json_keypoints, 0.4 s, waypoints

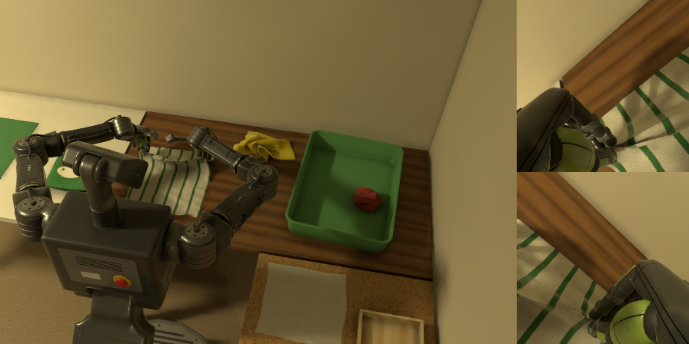R 607 -70 846, 1 1 -100, 99 13 1, 0, tips 15 36 125, 21 49 125, 4 48 126, -13 47 121, -28 49 110. L 602 143 844, 0 1 -100, -100 3 0, 0, tips 14 -36 126, 21 -51 126, 3 -53 126, -13 -47 122, -28 -49 109. Base. Camera -742 -498 2248, 68 11 -72, 18 -98 2
{"right": {"points": [605.9, -70.8, 966.1, 597.6, -71.4, 845.9, 617.4, -68.9, 846.2], "thumb": [14.7, 35.9, 125.3], "index": [20.8, 48.9, 125.2], "middle": [4.0, 48.3, 126.4], "ring": [-12.7, 46.6, 121.2], "little": [-27.9, 49.0, 109.6]}, "left": {"points": [602.7, 142.7, 964.2, 592.1, 143.6, 844.3, 612.5, 143.0, 844.2], "thumb": [14.0, -36.5, 125.8], "index": [21.4, -51.0, 125.9], "middle": [3.5, -52.9, 125.9], "ring": [-12.7, -47.0, 122.0], "little": [-27.6, -48.7, 109.4]}, "base": [0.0, 0.0, 0.000]}

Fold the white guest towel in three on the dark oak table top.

{"right": {"points": [560.4, -73.0, 1007.8, 551.8, -73.7, 887.7, 571.6, -71.2, 887.9], "thumb": [15.7, 46.5, 122.3], "index": [20.2, 44.6, 123.4], "middle": [4.4, 44.4, 124.6], "ring": [-12.6, 46.4, 121.1], "little": [-27.8, 48.9, 109.6]}, "left": {"points": [557.8, 140.1, 1006.4, 546.9, 141.0, 886.5, 566.9, 140.4, 886.4], "thumb": [15.4, -50.1, 122.0], "index": [20.8, -44.4, 123.7], "middle": [3.9, -49.6, 124.3], "ring": [-12.7, -47.6, 121.9], "little": [-28.0, -49.2, 109.3]}}
